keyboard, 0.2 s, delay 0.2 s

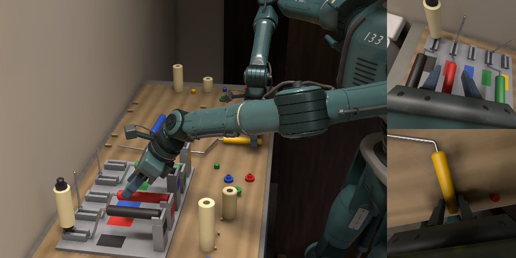R 168 782 1364, 0 100 0, 18 0 98, 31. L -160 683 993, -61 79 9, 14 0 99, 48. Base. Camera 807, -1 48 88, 100 2 0

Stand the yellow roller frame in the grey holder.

R> r1 x31 L> d4 r17 w1 i1 q7 l1
